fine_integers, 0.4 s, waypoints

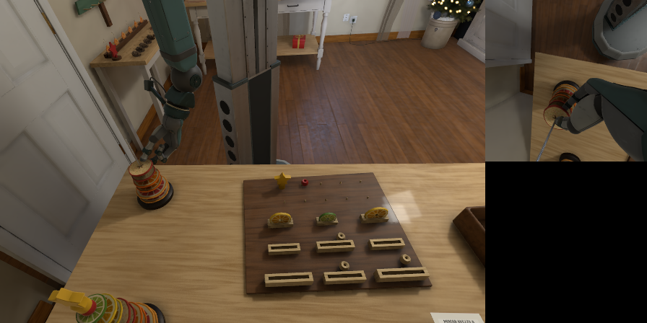R 74 -524 129, 14 -95 -28, -14 26 -96, 4, tips 15 34 124, 16 61 125, 7 45 70. Base. Camera 597 -621 564, -55 43 -71, 67 74 -7
7405,-52445,12862,-3020,24744,-18670,412,1466,3359,12388,1578,6074,12543,659,4468,7006,0,0,0

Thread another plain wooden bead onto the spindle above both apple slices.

7256,-50587,12841,-3020,24755,-18678,444,1469,3326,12392,1580,6086,12541,660,4479,7283,-18,0,-1
